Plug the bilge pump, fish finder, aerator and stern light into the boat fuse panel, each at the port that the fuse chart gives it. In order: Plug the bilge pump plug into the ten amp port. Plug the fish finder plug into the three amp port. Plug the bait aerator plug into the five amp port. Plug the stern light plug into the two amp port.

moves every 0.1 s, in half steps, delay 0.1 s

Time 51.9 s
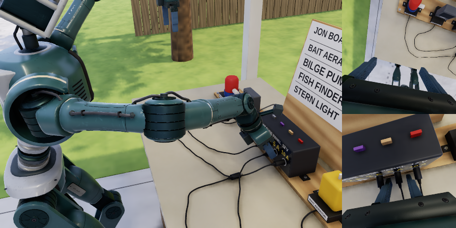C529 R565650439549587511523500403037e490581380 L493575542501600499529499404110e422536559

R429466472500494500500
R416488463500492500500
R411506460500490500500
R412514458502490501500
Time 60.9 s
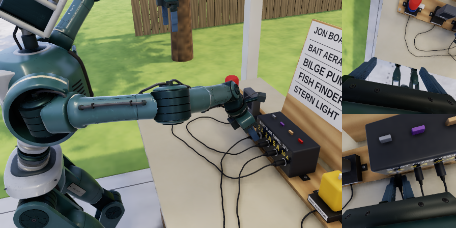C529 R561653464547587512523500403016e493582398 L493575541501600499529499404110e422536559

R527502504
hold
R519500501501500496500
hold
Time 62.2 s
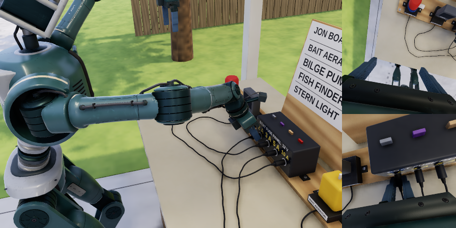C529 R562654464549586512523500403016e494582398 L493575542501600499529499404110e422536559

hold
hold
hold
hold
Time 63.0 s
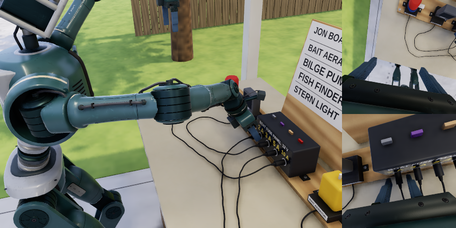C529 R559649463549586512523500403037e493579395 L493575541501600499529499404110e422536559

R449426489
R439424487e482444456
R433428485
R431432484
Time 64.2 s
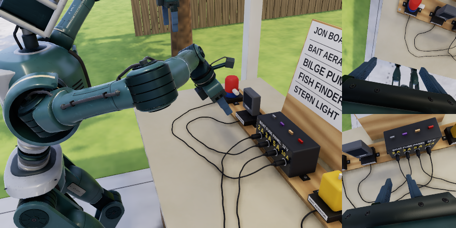C529 R535621457549586512523500403037e485562379 L493575541501600499529499404110e422535559

hold
hold
hold
hold
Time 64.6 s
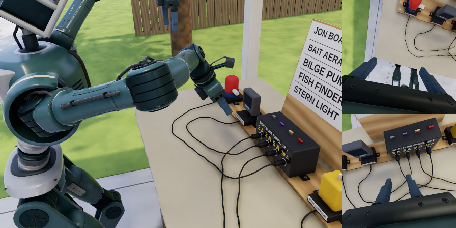C529 R535621457549586512523500403037e485562379 L493575541501600499529499404110e422535559

done
